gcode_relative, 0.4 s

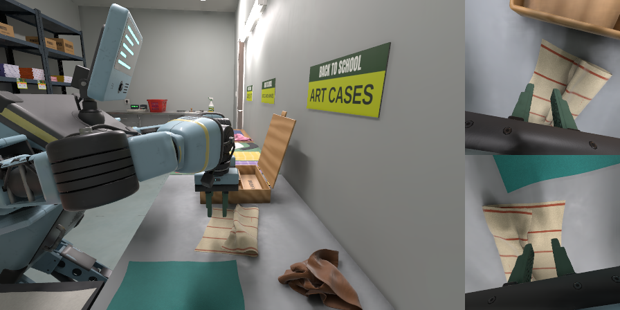R 527 -142 91, 1 9 -100, -100 2 -1, 29. L 529 0 90, 0 -8 -100, 100 -2 0, 29. Base. Camera 524 -751 398, 7 97 -23, 100 -6 2

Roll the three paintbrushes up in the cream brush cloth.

T1 G91 G1 X-19.1 Y7.3 Z-39.0 A-0.7 B0.2 C-7.2 S29.3
T2 G91 G1 X0.1 Y7.5 Z-38.5 A1.0 B-0.4 C-7.2 S28.5
